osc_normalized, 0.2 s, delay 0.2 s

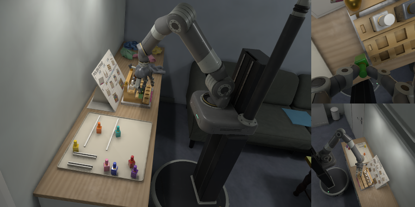R 423 -306 941, -3 -3 -100, -57 -82 5, 9, tips 0 -18 175, 30 104 173, 0 15 178, -30 97 175. Base. Camera 558 920 1687, -16 -81 -57, -99 10 13

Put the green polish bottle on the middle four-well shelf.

[0.003, -0.098, -0.047, 0.000, 0.000, 0.000, 1.00, 0.000, 0.000, 0.000, 0.000, 0.000, 0.000, 0.000, 0.000, 0.000, 0.000, 0.000, 0.000, 0.000, 0.000, 0.000]
